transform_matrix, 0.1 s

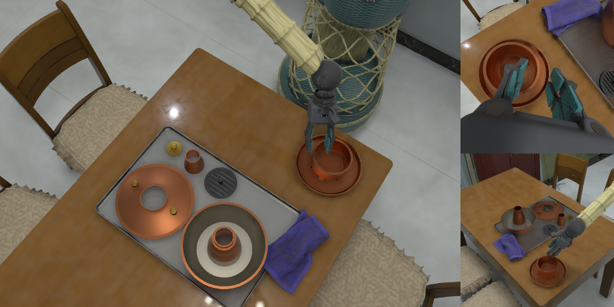R 793 -103 926, 52 12 -85, 23 -97 0, 46. Camera 1433 -250 2181, -40 -8 -91, -21 98 0
matrix: 0.826 0.230 0.515 0.793 0.193 -0.973 0.124 -0.103 0.530 -0.003 -0.848 0.926; gripper: 0.046

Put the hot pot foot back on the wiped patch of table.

matrix: 0.826 0.230 0.514 0.798 0.193 -0.973 0.124 -0.103 0.529 -0.003 -0.849 0.912
